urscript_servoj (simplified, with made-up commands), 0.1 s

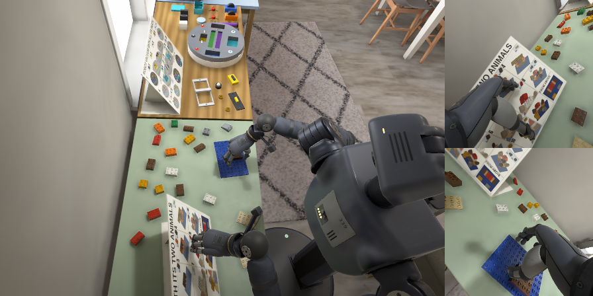R joints -49 15 48 132 61 -67 -30, 226 -417 80, 0 1 -100, 99 12 0, 59, tips 15 10 124, 24 83 126, 6 84 126, -10 41 65, -22 40 58. L joints 42 10 -57 121 24 -99 37, 420 -60 202, 0 0 -100, -82 57 0, 96, tips 15 12 123, 21 -106 124, 4 -106 125, -13 -107 122, -28 -104 102. Torso joints 740. Base. Camera 533 179 1159, -20 -52 -83, -96 25 8
right: servoj([-0.8490, 0.2579, 0.8360, 2.3124, 1.0704, -1.1653, -0.5303])
right: rq_move(98)
right: set_thumb([0.015, 0.010, 0.124])
right: set_index([0.024, 0.083, 0.126])
right: set_middle([0.006, 0.084, 0.126])
right: set_ring([-0.010, 0.041, 0.065])
right: set_little([-0.022, 0.040, 0.058])
left: servoj([0.7277, 0.1700, -0.9934, 2.1053, 0.4233, -1.7253, 0.6508])
left: rq_move(0)
left: set_thumb([0.015, 0.012, 0.123])
left: set_index([0.021, -0.106, 0.124])
left: set_middle([0.004, -0.106, 0.125])
left: set_ring([-0.013, -0.107, 0.122])
left: set_little([-0.028, -0.104, 0.102])
set_torso([0.740])
set_base([0.000, 0.000, 0.0000])

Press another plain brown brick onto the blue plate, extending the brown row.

right: servoj([-0.8366, 0.3311, 0.7374, 2.3801, 1.0977, -1.2165, -0.5948])
right: rq_move(99)
right: set_thumb([0.015, 0.009, 0.124])
right: set_ring([-0.010, 0.040, 0.065])
right: set_little([-0.021, 0.040, 0.059])
left: servoj([0.7269, 0.1707, -0.9936, 2.1049, 0.4230, -1.7238, 0.6506])
set_base([0.000, 0.000, -0.0003])
